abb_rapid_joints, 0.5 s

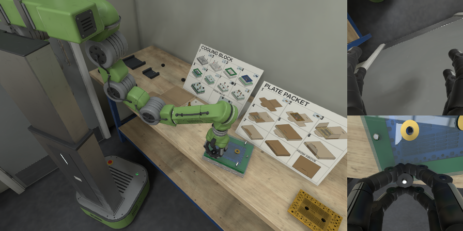R joints 88 7 39 68 116 153 133, 101 -655 70, 0 1 -100, -25 -97 -1, 0, tips 19 -6 145, 18 6 146, -18 3 145, -18 -3 145. L joints 80 0 -10 125 65 -154 -60, 133 488 -8, 0 0 -100, -70 71 0, 126, tips 18 74 147, 18 -74 147, -18 -74 147, -18 74 147. Torso joints 751. Base. Camera -447 -696 832, 64 28 -71, 41 -91 0
T_ROB_R: MoveAbsJ [87.5,6.5,39.4,68.5,116.2,152.7,132.6], vmax, fine, tool0;
T_ROB_R: g_MoveTo 0.0;
T_ROB_R: Set_thumb [18.9,-5.8,145.5];
T_ROB_R: Set_index [18.4,5.7,146.0];
T_ROB_R: Set_middle [-18.4,2.8,144.6];
T_ROB_R: Set_ring [-18.4,-3.1,144.9];
T_ROB_L: MoveAbsJ [79.7,-0.1,-10.3,125.3,64.9,-153.7,-60.0], vmax, fine, tool0;
T_ROB_L: g_MoveTo 126.1;
T_ROB_L: Set_thumb [18.4,74.0,146.6];
T_ROB_L: Set_index [18.4,-74.1,146.5];
T_ROB_L: Set_middle [-18.4,-74.1,146.5];
T_ROB_L: Set_ring [-18.4,74.1,146.5];
Set_torso [751.2];
Set_base [0.0,0.0,0.0];

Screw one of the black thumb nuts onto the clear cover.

T_ROB_R: MoveAbsJ [87.5,6.1,41.2,67.6,114.9,154.2,131.5], vmax, fine, tool0;
T_ROB_R: g_MoveTo 28.4;
T_ROB_R: Set_thumb [18.5,-23.4,147.2];
T_ROB_R: Set_index [18.4,21.1,146.7];
T_ROB_R: Set_middle [-18.4,22.9,146.6];
T_ROB_R: Set_ring [-18.4,-24.9,147.4];
T_ROB_L: MoveAbsJ [79.7,-0.2,-10.3,125.3,64.8,-153.6,-60.1], vmax, fine, tool0;
